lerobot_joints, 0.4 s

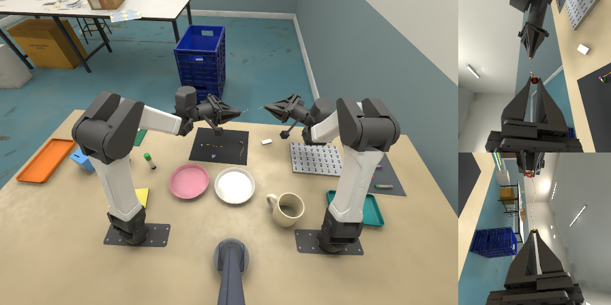R joints 2 31 123 -78 34 91, 500 -122 165, 52 85 12, -20 -2 98, 6. L joints 21 19 122 -40 49 84, 453 -7 169, 46 -88 -14, -7 12 -99, 14. Camera -86 3 638, 61 2 -80, 4 -100 0
{"right_j1.pos": 1.6, "right_j2.pos": 31.2, "right_j3.pos": 123.5, "right_j4.pos": -77.6, "right_j5.pos": 33.8, "right_j6.pos": 91.3, "right_grip.pos": 8, "left_j1.pos": 21.2, "left_j2.pos": 18.6, "left_j3.pos": 121.6, "left_j4.pos": -39.7, "left_j5.pos": 49.2, "left_j6.pos": 83.6, "left_grip.pos": 19}

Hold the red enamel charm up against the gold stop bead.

{"right_j1.pos": 1.6, "right_j2.pos": 31.2, "right_j3.pos": 123.5, "right_j4.pos": -77.6, "right_j5.pos": 33.8, "right_j6.pos": 93.2, "right_grip.pos": 4, "left_j1.pos": 21.2, "left_j2.pos": 18.6, "left_j3.pos": 121.6, "left_j4.pos": -39.7, "left_j5.pos": 49.2, "left_j6.pos": 87.4, "left_grip.pos": 18}
